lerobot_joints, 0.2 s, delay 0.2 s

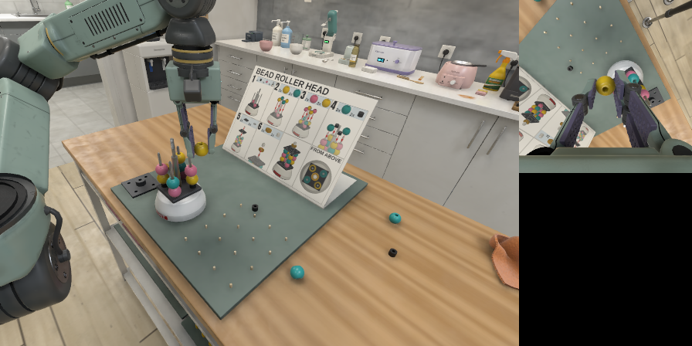R joints -65 112 52 117 51 110 70, 547 -12 224, 0 -1 -100, -69 72 -1, 26. Torso joints 602. Base. Camera 241 -349 470, 69 44 -57, 57 -82 6
{"j1.pos": -64.6, "j2.pos": 112.0, "j3.pos": 52.0, "j4.pos": 116.5, "j5.pos": 51.1, "j6.pos": 109.7, "j7.pos": 69.5, "grip.pos": 22, "t1.pos": 602.3, "forward.pos": 0.0, "left.pos": 0.0, "turn_left.pos": 0.0}

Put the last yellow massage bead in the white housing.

{"j1.pos": -77.6, "j2.pos": 113.0, "j3.pos": 49.1, "j4.pos": 116.6, "j5.pos": 48.2, "j6.pos": 111.8, "j7.pos": 76.2, "grip.pos": 15, "t1.pos": 603.1, "forward.pos": 0.0, "left.pos": 0.1, "turn_left.pos": 0.0}
